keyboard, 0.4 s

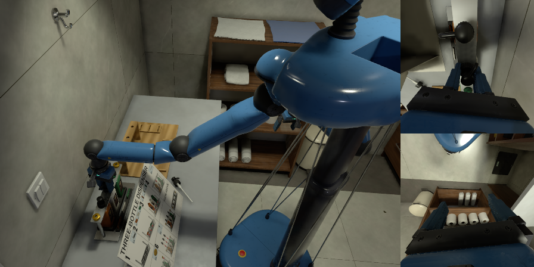R 473 1020 1179, -14 97 20, -97 -9 -22, 94. L -365 991 746, 0 100 0, -96 0 29, 31. Base. Camera 1979, 2 67 74, 100 -2 0

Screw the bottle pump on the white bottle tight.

L> e45 x12
